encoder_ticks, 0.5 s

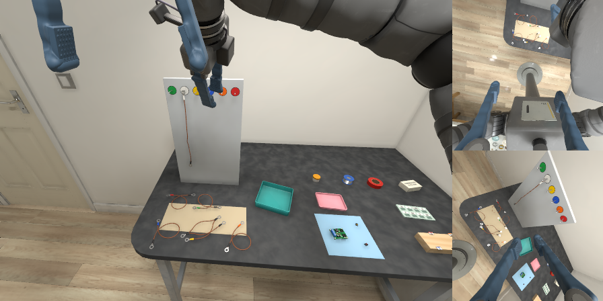R joints 123 17 -86 92 -134 121 -31, 565 -22 1296, 57 -6 -82, 72 -44 54, 28. L joints 151 22 -96 84 -89 142 -172, 334 66 1411, 0 -1 -100, -13 -99 1, 124. Camera 108 -9 1445, 82 -8 -56, -10 -100 0
3450,2242,1075,3095,525,3420,1701,28,3764,2295,952,3008,1038,3659,85,124

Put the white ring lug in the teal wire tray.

3344,2100,999,2947,333,3251,2323,28,3763,2295,953,3008,1039,3659,86,124
